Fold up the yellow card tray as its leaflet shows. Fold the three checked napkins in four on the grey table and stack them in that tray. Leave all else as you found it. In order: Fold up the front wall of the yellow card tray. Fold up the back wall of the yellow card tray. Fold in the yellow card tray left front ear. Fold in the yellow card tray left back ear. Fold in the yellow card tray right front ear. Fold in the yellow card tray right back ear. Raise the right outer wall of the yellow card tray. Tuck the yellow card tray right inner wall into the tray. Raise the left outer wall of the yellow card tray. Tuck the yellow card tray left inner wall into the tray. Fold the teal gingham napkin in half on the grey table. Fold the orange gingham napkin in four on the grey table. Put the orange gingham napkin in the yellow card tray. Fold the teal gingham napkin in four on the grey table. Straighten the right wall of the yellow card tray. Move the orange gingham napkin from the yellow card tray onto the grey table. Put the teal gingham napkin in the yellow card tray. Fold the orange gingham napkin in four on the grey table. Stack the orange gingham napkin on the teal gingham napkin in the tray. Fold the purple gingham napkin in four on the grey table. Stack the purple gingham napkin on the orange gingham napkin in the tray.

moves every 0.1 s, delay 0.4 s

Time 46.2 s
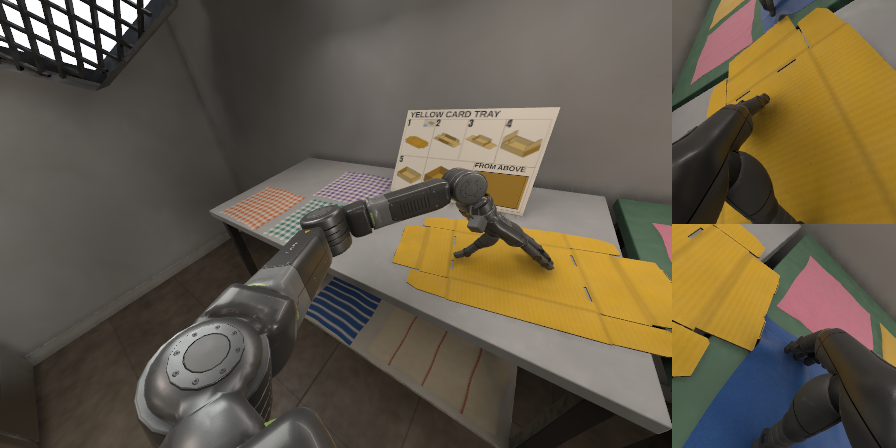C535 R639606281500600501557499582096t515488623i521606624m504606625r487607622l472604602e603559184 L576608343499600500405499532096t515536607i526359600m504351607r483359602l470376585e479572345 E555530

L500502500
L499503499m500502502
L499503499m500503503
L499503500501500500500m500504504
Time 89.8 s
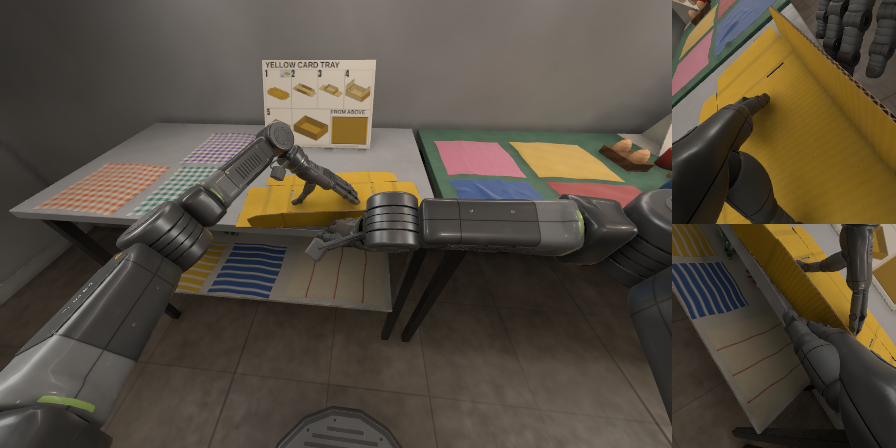C545 R499602319501600496462504593028t556603574i526640601m504653602r482645597l460623585e587550288 L483606372500600501400500499096t514537606i527359601m514354608r483359602l470376585e425567307 E506536

hold
hold
R500492498
R500484497501500500500
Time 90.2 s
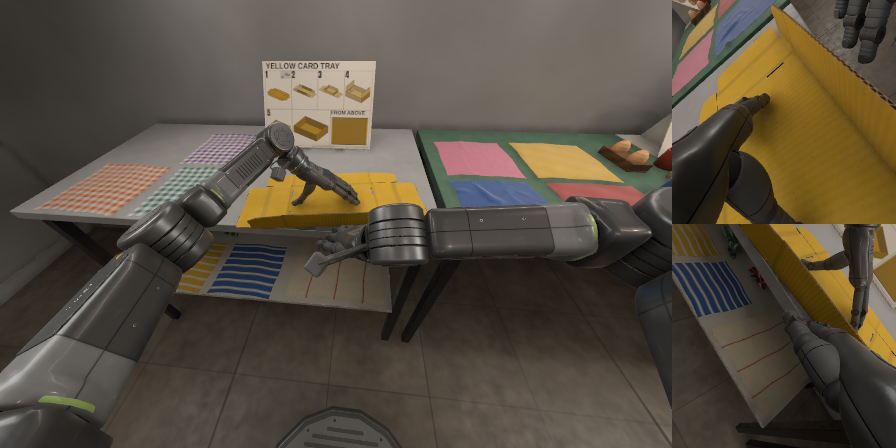C545 R499601314501600496462504593029t556603574i526640601m505654602r482645597l460623585e587549287 L483607372500600501400500499096t514537606i527359601m514354608r483359602l470376585e425567307 E506536

R501474495502499501500
R503470494503499501500
R513469493503500500500
R523472493502501500500
R532480493501502500500
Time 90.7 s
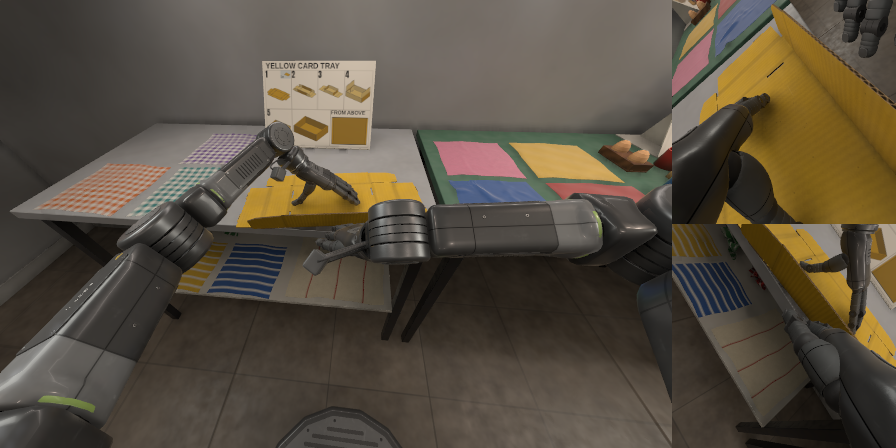C545 R499599313501600496462504593029t556603574i526640601m505654602r482645597l460623585e587547287 L483607372500600501400500499096t514537606i527359601m514354608r483359602l470376585e425567307 E506536

R538488493500503500500e534495475
R540493493e534498472
R540493494499502500500e535500469
R540493494499502500500e533501467
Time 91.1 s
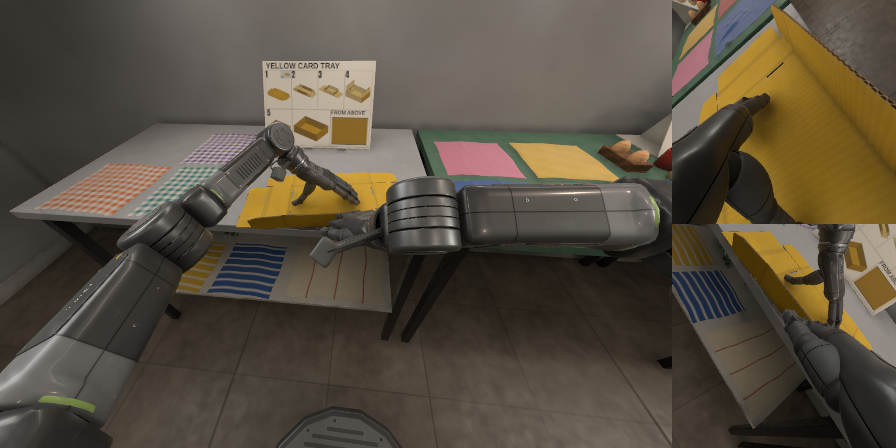C545 R504587311501600500462500593029t556603574i526640601m505654602r482645597l460623585e592542284 L483607372500600501400500499096t514537606i527359601m514354608r483359602l470376585e425567307 E506536

R540493494500503500500
R539494494
R540493494500502500500
R540493494500502500500 L499511497
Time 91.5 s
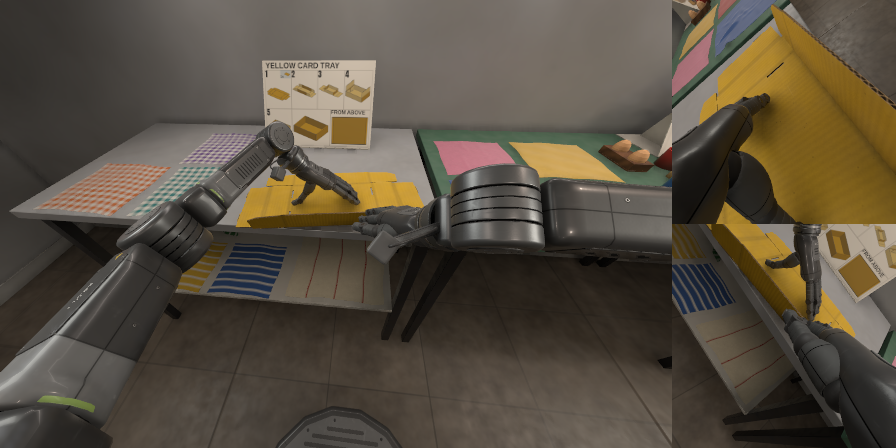C545 R519583308500600500465500594029t556603574i526640601m505654602r482645597l460623585e606541273 L483607372500600501400500499096t514537606i527359601m514354608r483359602l470376585e425567307 E506536

R539493494500503500500
R537494495
R533494495499502499500
R527495496499502499500
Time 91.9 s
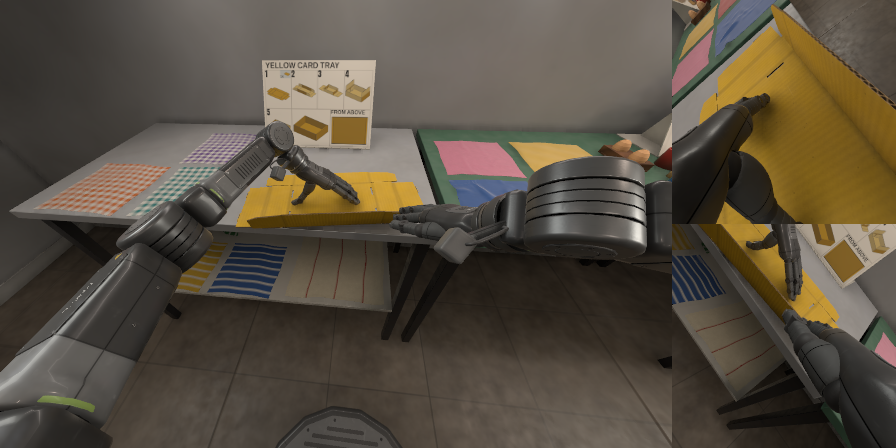C545 R535580306500600500468500595029t556603574i526640601m505654602r482645597l460623585e618542258 L483607372500600501400500499096t514537606i527359601m514354608r483359602l470376585e425567307 E506536

R520496497
R511498498500501500500
hold
hold
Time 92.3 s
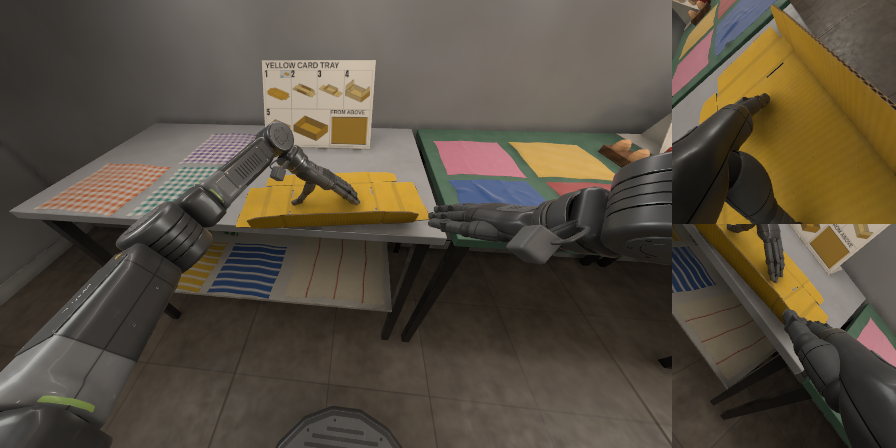C545 R550578304500600500471500596029t556603574i526640601m505654602r482645597l460623585e625545243 L483606372500600501400500499096t514537606i527359601m514354608r483359602l470376585e425567307 E506536

hold
hold
hold
hold
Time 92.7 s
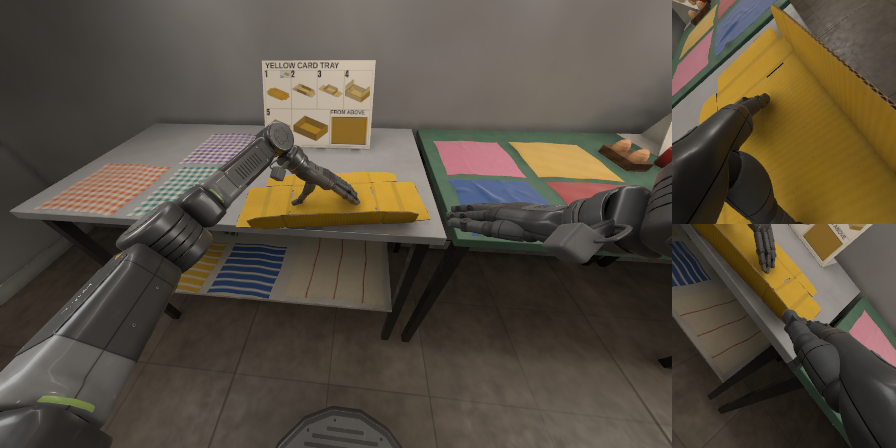C545 R556577303500600500472500596029t556603574i526641601m505654602r482645597l460623585e627546237 L483606372500600501400500499096t514537606i527359601m514354608r483359602l470376585e425567307 E506536

R498499500
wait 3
L499511498498498502500
L498510499498495503500
L498509499498490503500
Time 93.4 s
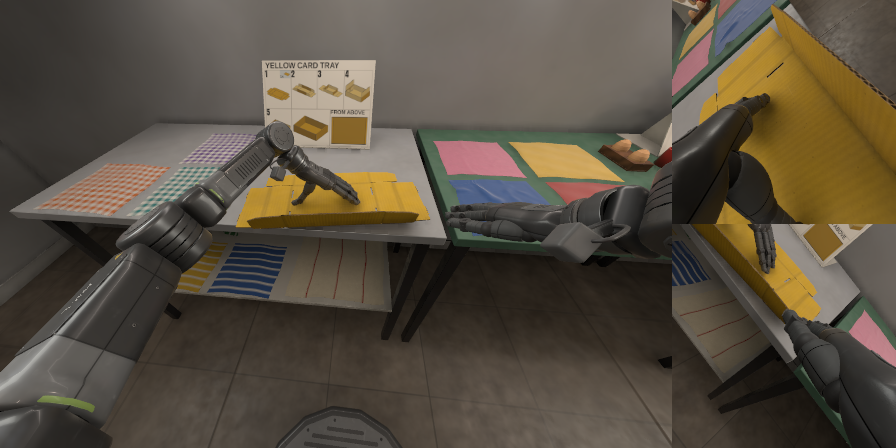C545 R555577303500600500473500596029t556603574i526641601m505654602r482645597l460623585e627546238 L483606372500600501400500499096t514537606i527359601m514354608r483359602l470376585e425567307 E506536

L499509498498485503500
L499509498499481503500
L499508498499480503500
L499508498499479503500
L499508498499479502500
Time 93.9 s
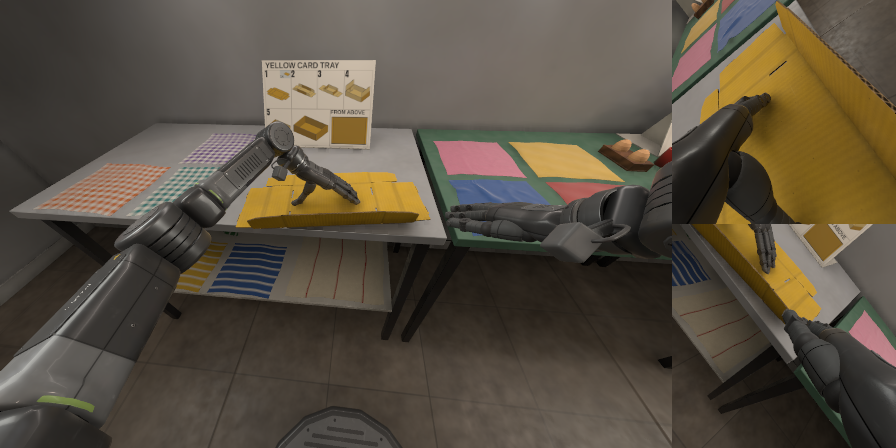C545 R555577303500600500472500596029t556603574i526641601m505654602r482645597l460623585e627546238 L483606372500600500400500493096t512537606i528359601m518354607r483359602l470376585e424567307 E506536

L499508499500479502500
L499509499499479502500
L500509498499479502500
L500508498499478502500
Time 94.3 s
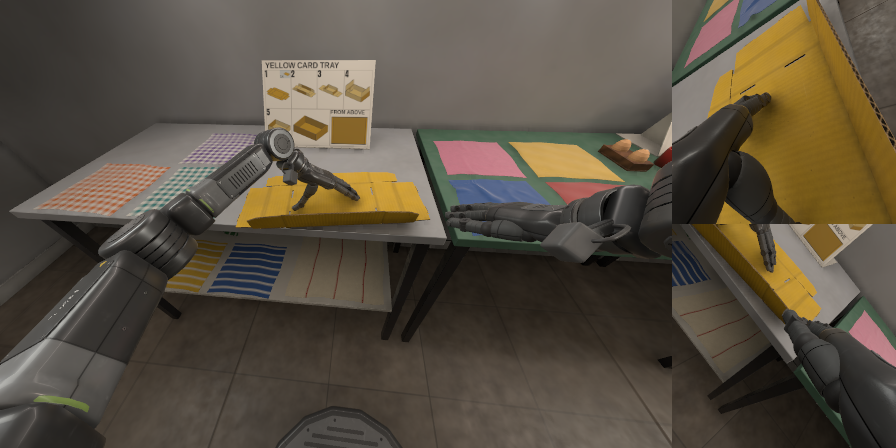C545 R555577302500600500472500596029t556603574i526641600m505654602r482645597l460623585e627546238 L484606371499600499405499469096t513537606i529359601m518353606r483359602l470376585e417570305 E506536

L500508498499478502500
L500509499499479502500
L500509499498479502500
L501509499498479502500
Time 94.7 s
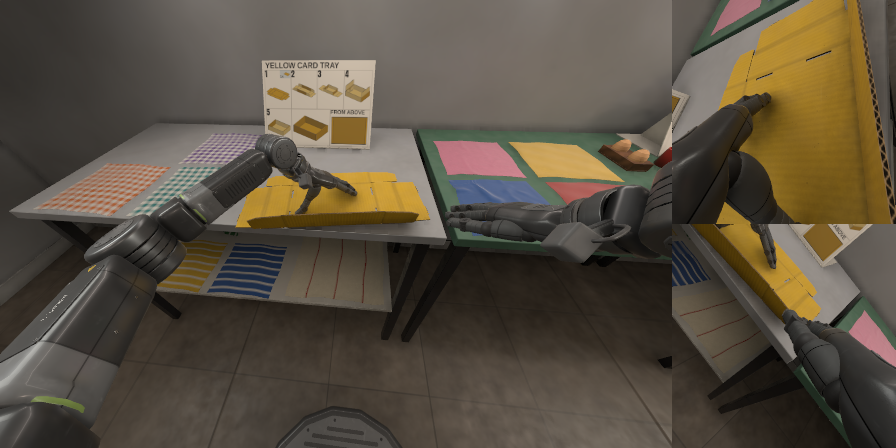C545 R555577303500600500472500596029t556603574i526641600m505654602r482645597l460623585e627546238 L484607371499600500416499446096t512537606i529359601m518353606r483359602l470376585e413571303 E506536

L501509499499478502500
L500509499499478502500
R499499501 L501509498498479502500
L501509498498479501500
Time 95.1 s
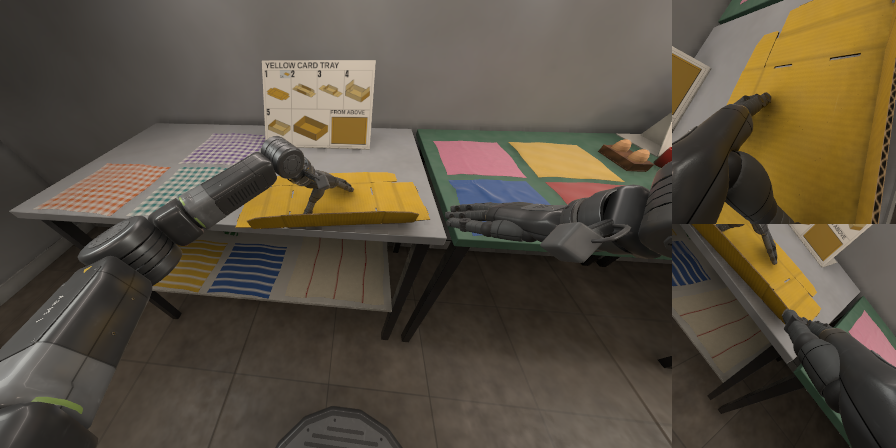C545 R555577303500600500473500596029t556603574i526641600m505654602r482645597l460623585e627546238 L485607371499600500433499426096t512537606i529359601m518353606r483359602l470376585e411571303 E506536

L501509499498478501500
L501509499498478501500
L502509499499479501500
L501508498499479501500
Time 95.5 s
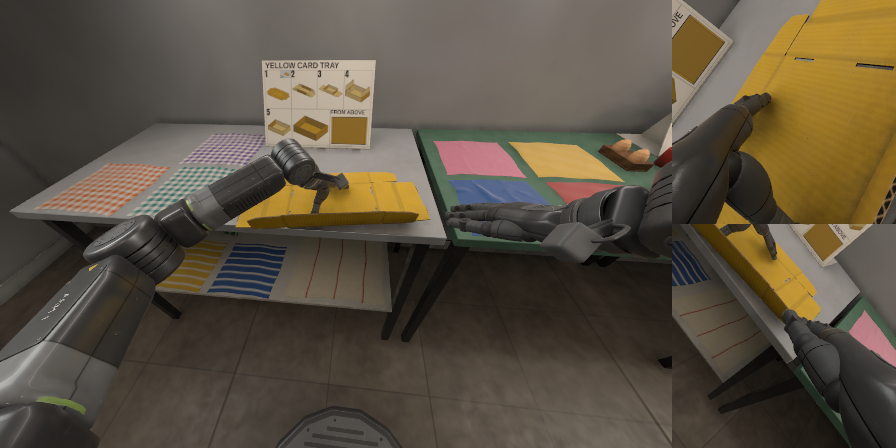C545 R555577303500600500472500596029t556603574i526641600m505654602r482645597l460623585e627546238 L487607371499600500454499411096t511537606i529359601m518353606r483359602l470376585e413571303 E506536

L501508498498478501500t506500501
L502508499498478501500
L502509499499478501500
Ri500500499 L501509497499479501500
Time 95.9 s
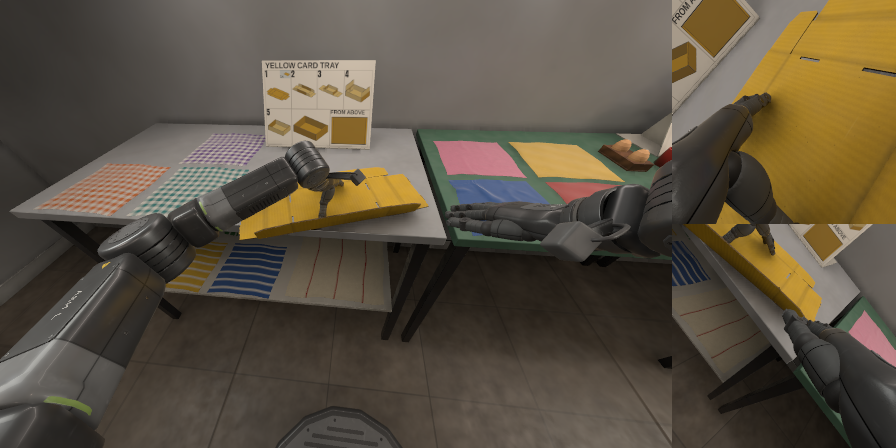C545 R555577303500600500472500596029t556603574i526641600m505654602r482645597l460623585e627546238 L488607371499600500479500402096t510536606i528360601m518353606r483359602l470376585e417571305 E506536

L501509496499479501500
Ri500500499 L501508496499478501500
Ri500504495 L501508496499478501500
L500508495499478500500
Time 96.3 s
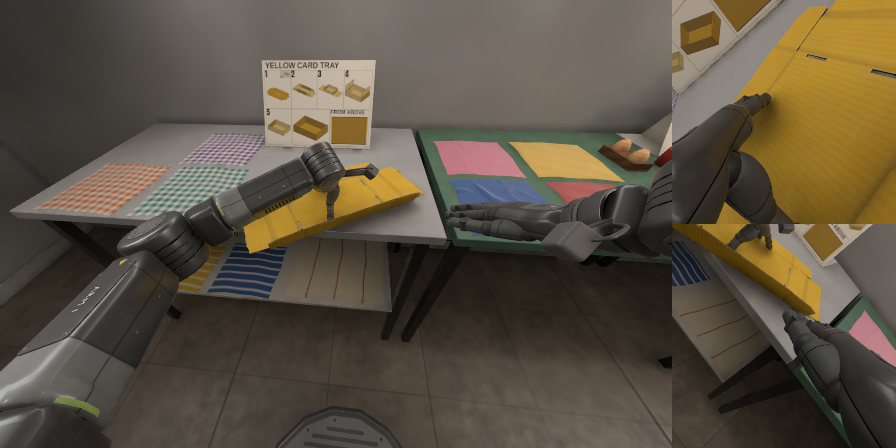C545 R555577303500600500472500596029t556603574i526641600m505654602r482645597l460623585e627546238 L489607371499600500506500400096t510537606i528360601m518353606r483359602l470376585e424571306 E506536

L501508495499478500500
Ri501504495 L500507494499478501500
L500507494499478501500
L500508494499478500500
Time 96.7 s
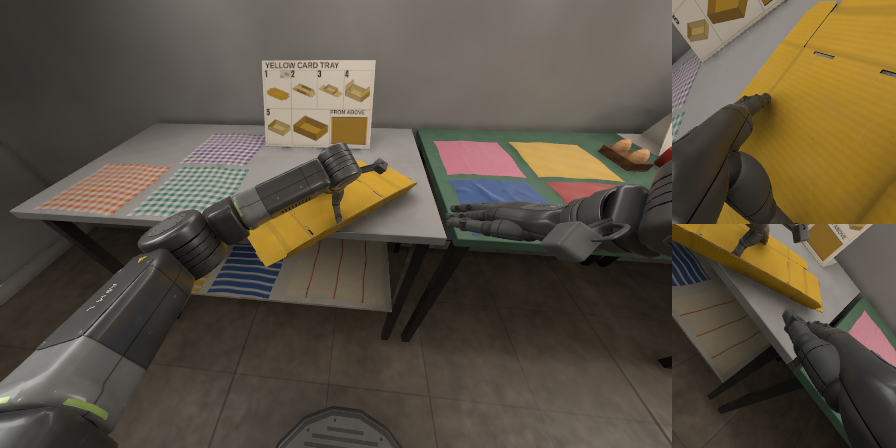C545 R555577303500600500472500596028t556603574i526639603m505654602r482645597l460623585e627546238 L490607370499600499531500405096t510537606i528360601m517353606r483359602l470376585e431571307 E506536

L500507494500479500500
L500507494500478501500
L499507494499478501500
L499507494499479500500
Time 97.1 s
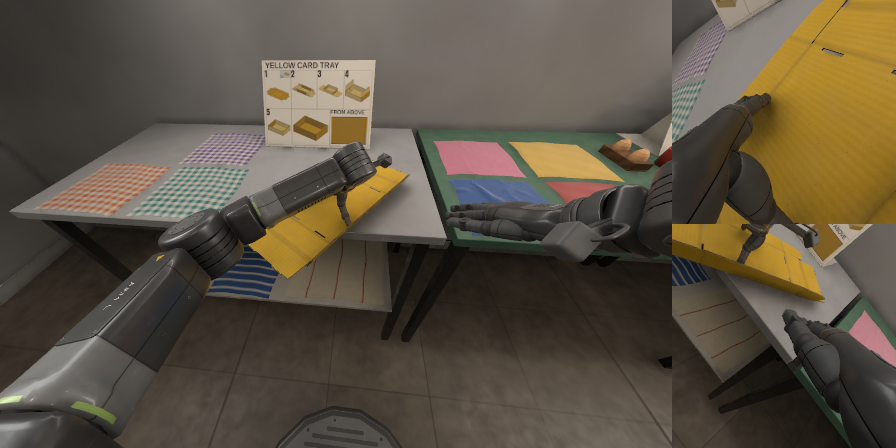C545 R555577303500600500473500596029t556603574i526641601m505654602r482645597l460623585e627546238 L491607369499600499555500417096t510537606i528360601m517353606r483359602l470376585e438571307 E506536

L498507494500479501500
L498507494500478501500
L498507494500478500500
L499507495500479500500
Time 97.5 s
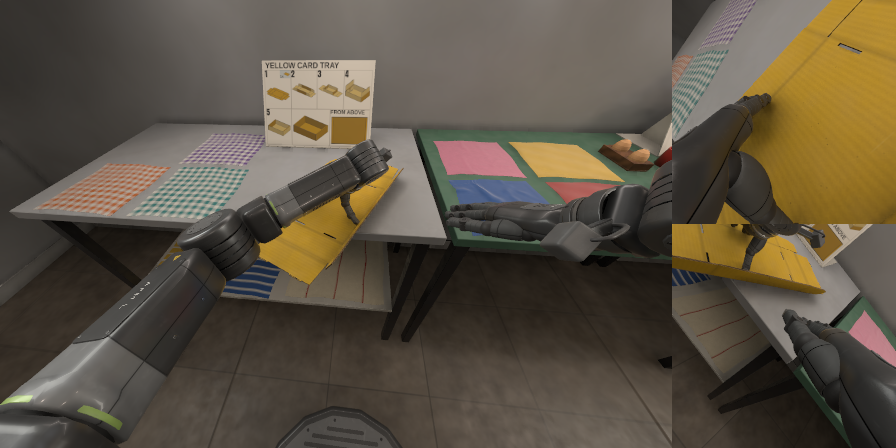C545 R555577303500600500472500596029t556603574i527641600m505654602r482645597l460623585e627545238 L491607367499600499575500434096t510537606i528360601m517353606r483359602l470376585e446571307 E506536

L497507496500478501500
L497506497500478501500
L498506498500480501500
L498506498500484501500
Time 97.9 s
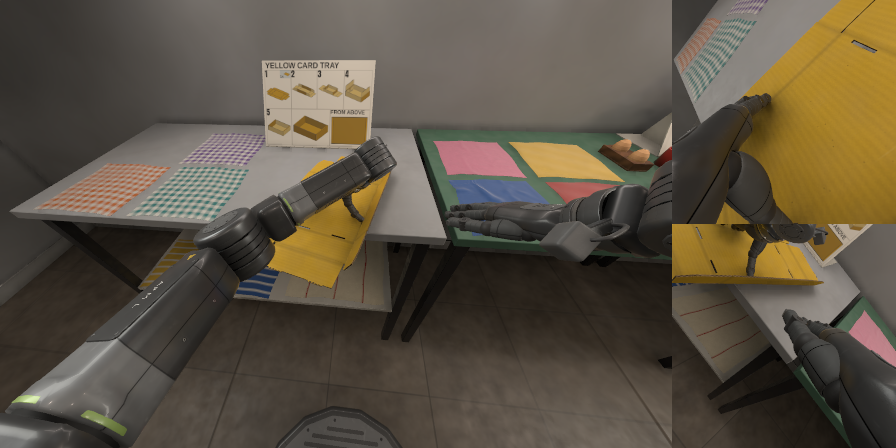C545 R555577303500600500472500596029t556603574i527641600m505654602r482645597l460623585e627546238 L491607365499600499589500455096t509537606i528360601m517353606r483359602l470376585e452569306 E506536

L498506498500489501500
hold
hold
L498502499500497500500e503492500
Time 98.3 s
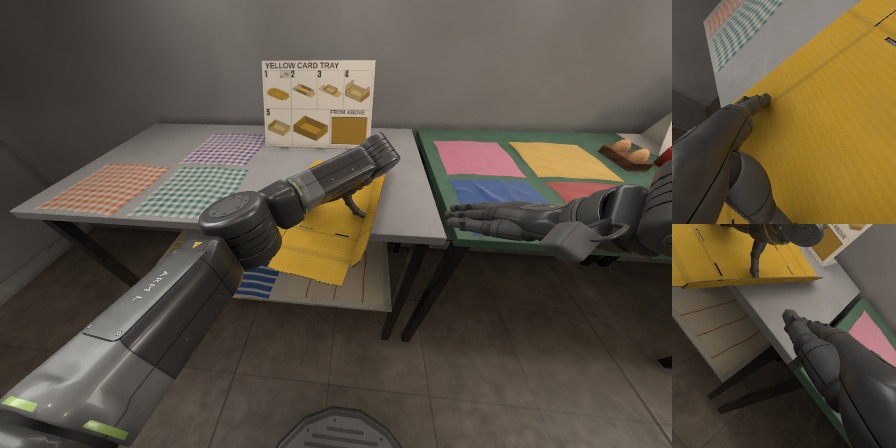C545 R555577303500600500472500596029t556603574i527641600m505654602r482645597l460623585e627545238 L490607364499600499598500480096t509537606i528360601m517353607r483359602l470376585e458561306 E506536

L498497499e501488500
L497489499e500484501
L497481498500499500500t501500500m501505504e498483501
L496474498501503500500t501500500m501504503e493480503
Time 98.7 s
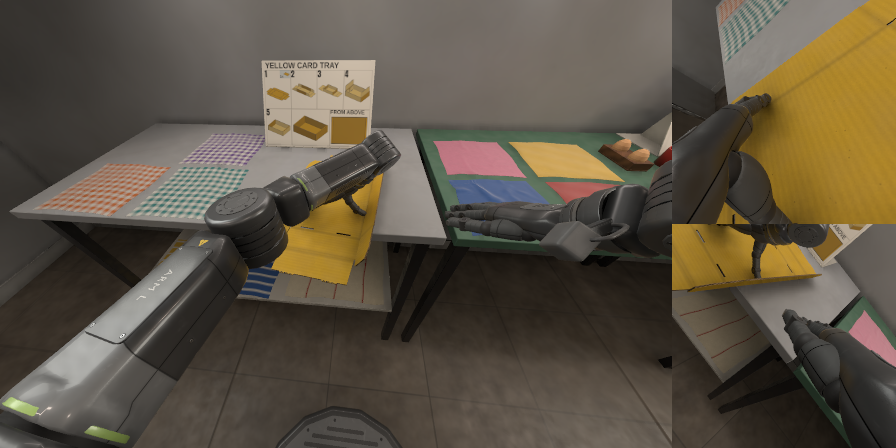C545 R555577303500600500473500596029t556603574i527641600m505654602r482645597l460623585e627545238 L490607364499600499599501487096t509537606i528360601m517354607r483359602l470376585e460559306 E506536

Ri500499500 L496474499500507500500e490481501
L496480499500507500500
L498489500500504499500
Ri500505494
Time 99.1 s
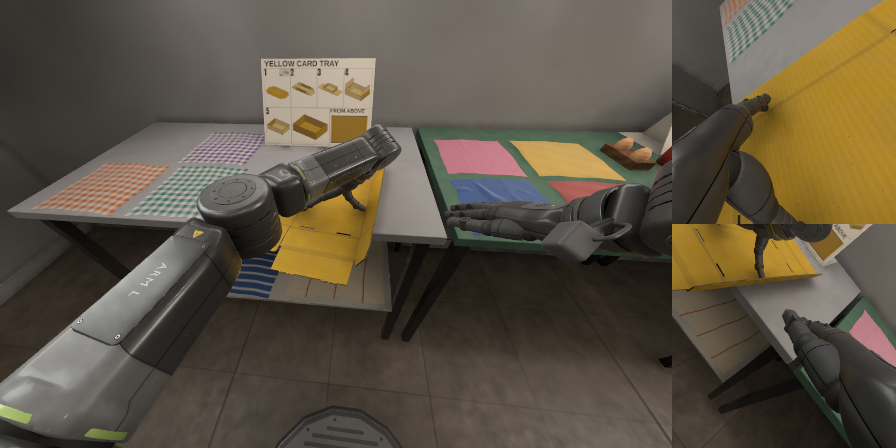C545 R555577302500600499472500596029t556603574i527641600m505654602r482645597l460623585e627545237 L489603363499600499599501489096t515537607i527360601m514359612r483359602l470376585e459553305 E506536

hold
L499499499
L498493499500502500500
L498487499500505500500
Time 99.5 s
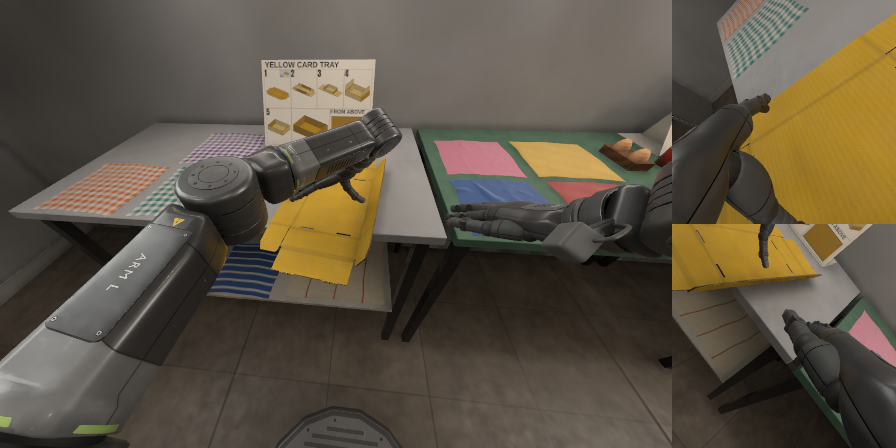C545 R555577302500600500472500596027t556603574i526638604m505654602r482645597l460623585e627545237 L488595364500600500598500481096t516537607i527360601m514361613r483359602l470376585e455548307 E506536

L497482499500508500500e492483500
L497481499500508500500e492479499
L497485499501506500500e493483499
R499499499
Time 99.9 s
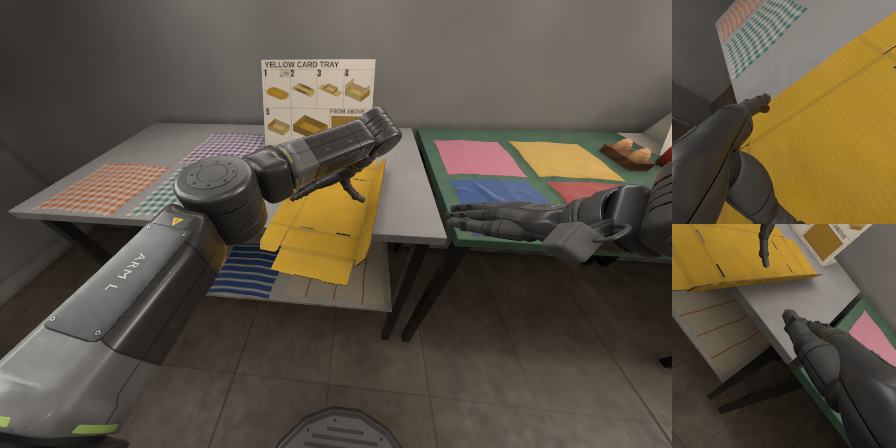C545 R555577302500600500472500596029t556603574i526640601m505654602r482645597l460623585e627545237 L489594364500600500598500480096t516537607i527360601m514361613r483359602l470376585e454547306 E506536

hold
hold
Li499500500
L499499499t500497503i498506505m500503502r500501500
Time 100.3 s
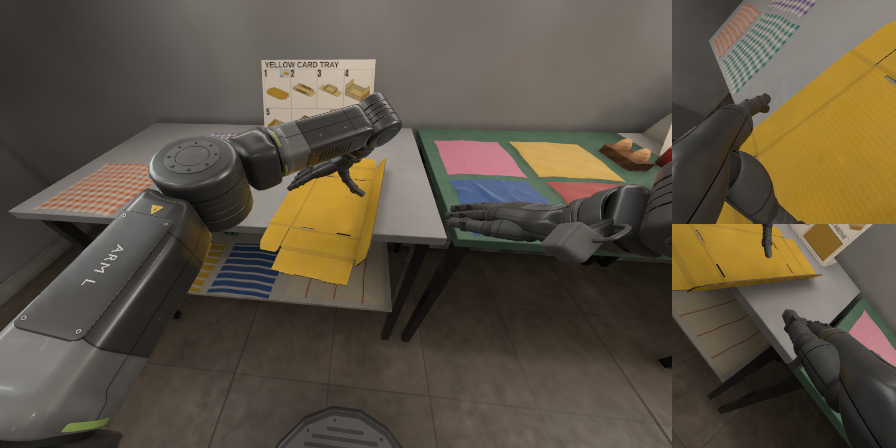C545 R555577302500600500472500596029t556603574i526640601m505654602r482645597l460623585e627545237 L488588364500600500596500471096t516537607i527360601m514361613r483359602l470376585e451541307 E506536

Lt503490509i496516514m496512507r501507506l500502502
Lt501483513i495525518m494517509r502515511l500505506
Lt501481512i495526516m492525508r503522514l502513513
Lt500485508i497516509m493518506r503526513l502516514
Lt498491504i499510505m496514503
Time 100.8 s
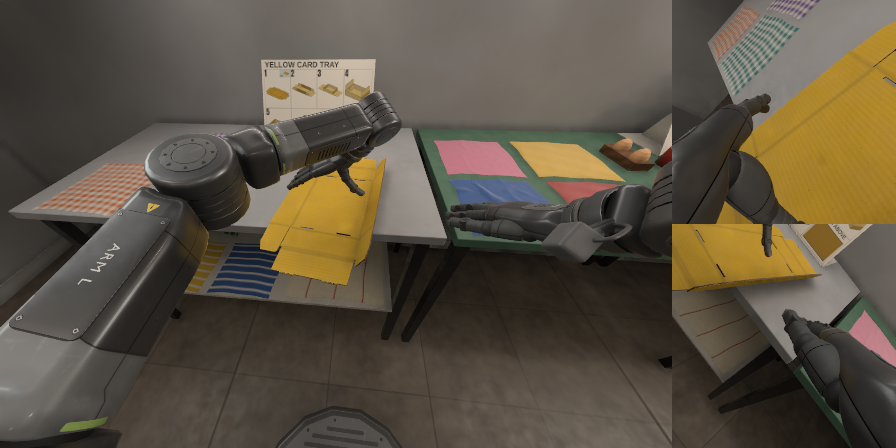C545 R555577302500600500473500596029t556603574i526640601m505654602r482645597l460623585e627545237 L488588364500600500595501470096t516536607i527361603m514361614r483360602l470376585e451540307 E506536

Lr501510504l501507505
Lm500504500
L499498499500501499500t499496501i500509502m500505500r501506501l500504502
L499497499500504499500t499491502i500514502m500510500r500511500l500508504
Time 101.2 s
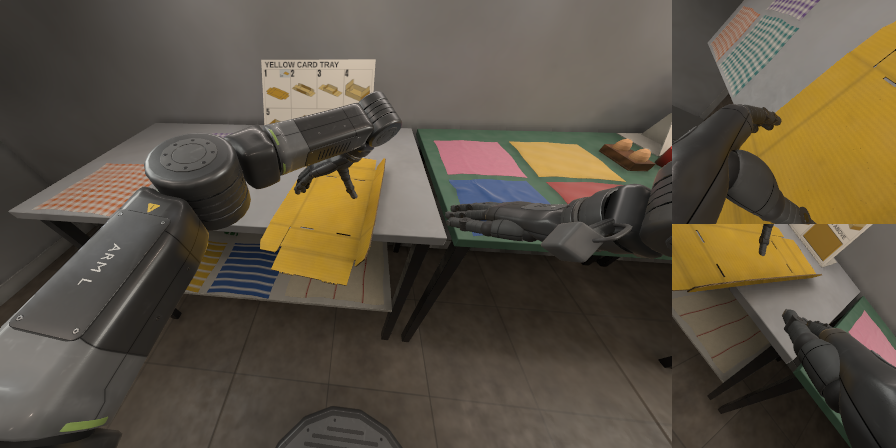C545 R555577302500600500472500596029t556603574i526640601m505654602r482645597l460623585e627545237 L488588364500600500595500470096t517518621i522387621m507384624r486378615l471385594e451540307 E506536

L499495499500508500500t500486501i500515501m500512500r500512500l500508504e493491499
L499493499500513500500t500487500i500511500m500512500r500512500e490485499
L499490499500516500500t500490500i500503500m500512500r500511500l501506503
L499489499500518500500t500497500i500503500m500505500r500505500l501509503
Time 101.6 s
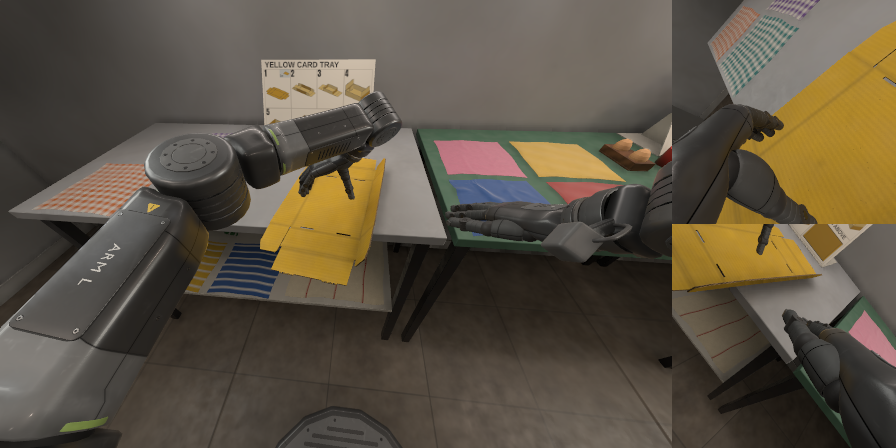C545 R555577302500600500472500596029t556603574i526641601m505654602r482645597l460623585e627545237 L488588364500600500595500470096t516512623i521394624m504394625r487393621l472395602e450540307 E506536

L498489499500520500500t500496500i500503500m500505500r500504500
L498489500500521500500t500493500i500502500m500500499
L499489499500521500500t500501500i500499500m500501500r500501500
L502491498500520500500t500498500i500501500m500501500r500501500
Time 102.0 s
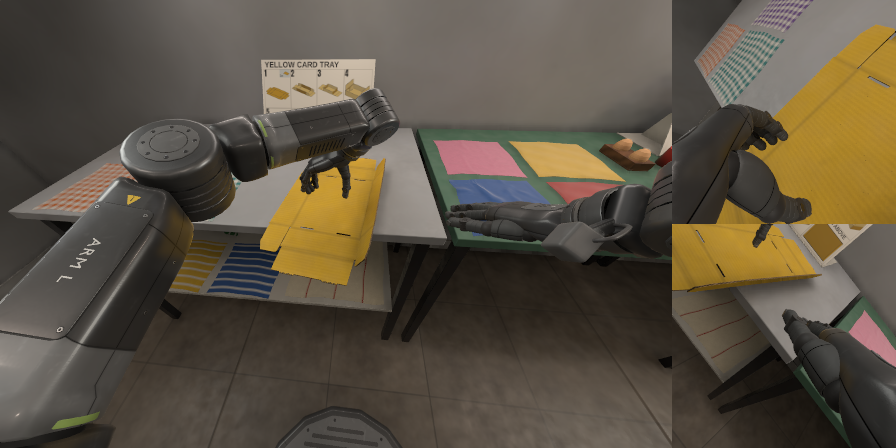C545 R555577302500600500472500596029t556603574i526641601m505654602r482645597l460623585e627545237 L488585364500600500589500455070t515496624i521412626m504410625r487410622l472404607e446536306 E506536

L504494497500520499500t501486499i500509500m500506500
L506496497500520499500t500499500i500501500m500501500e487496499
L506497497500520500500i500499500e487496498
L507498496500520500500t499508500
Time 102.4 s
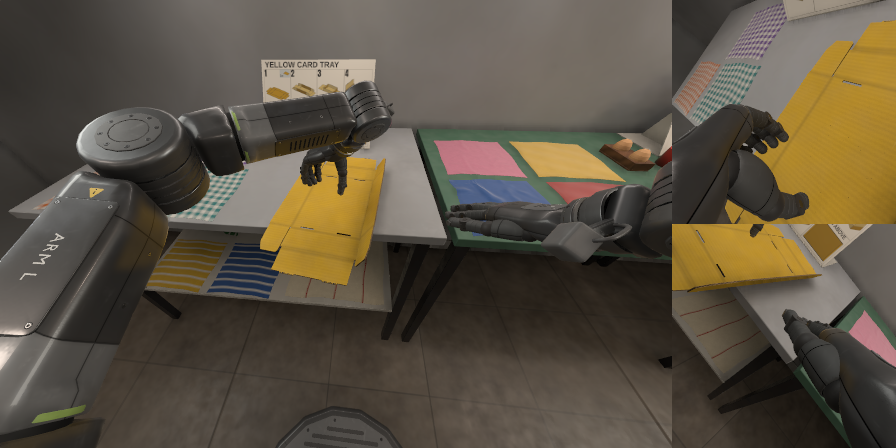C545 R555577302500600500472500596029t556603574i526641601m505654602r482645597l460623585e627545237 L488581364500600500573500432063t515491625i521413626m504413625r487413622l473412609e438533306 E506536

L507498496500520500500
L507499496500520499500
L507498496500520499500
L507498496500520500500
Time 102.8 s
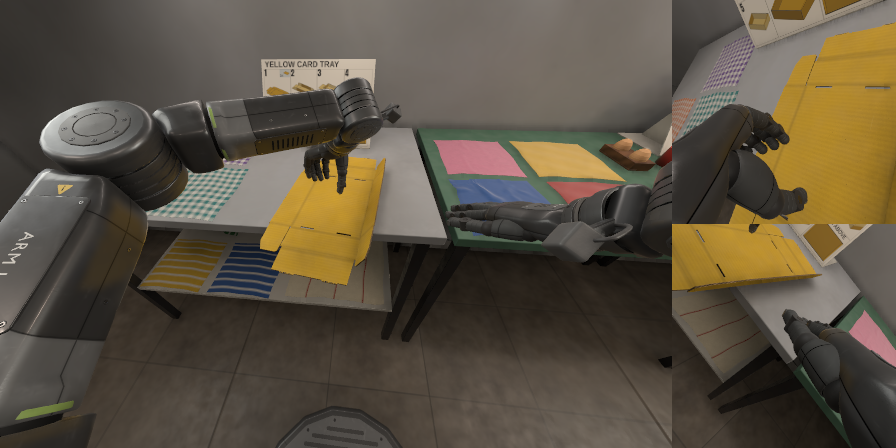C545 R555577302500600500472500596029t556603574i526641601m505654602r482645597l460623585e627545237 L490580363500600500551500414058t515488625i521416626m504415625r487414622l473412609e432531305 E506536

L507498496500520500500
L507498496500520500500
L507498496500520499500
L507498497500520499500
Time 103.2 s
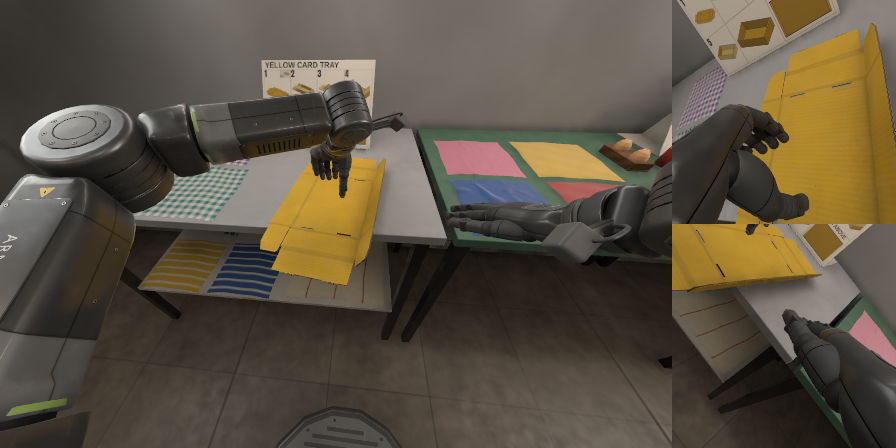C545 R555577302500600500472500596029t556603574i526641601m505654602r482645597l460623585e627545237 L494580362500600500525500403062t515492625i521415626m504414625r487414622l473412609e427532305 E506536

L507498496500520500500
L507498496500521500500
L507498496500520499500
L507498497500520499500
